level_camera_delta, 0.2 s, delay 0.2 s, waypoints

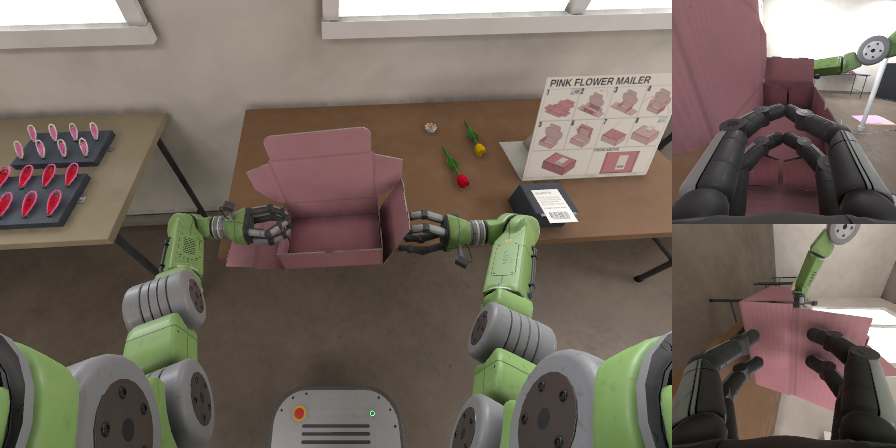R 166 601 388, -98 16 7, -16 -99 0, 52, tips 18 -34 147, 18 33 146, -18 34 147, -18 -34 146. L -126 607 425, 100 -3 5, 5 -1 -100, 0, tips 18 7 146, 18 -6 147, -18 -7 145, -18 5 146. Base. Head 0 55. Camera 1463, 0 82 57, 100 0 0

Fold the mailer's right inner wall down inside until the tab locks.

R460501501499495476504t500499500i500504500m500501500r500499500 L501503500500500499500t500498499i500504498m500501499r500497498 B500500500
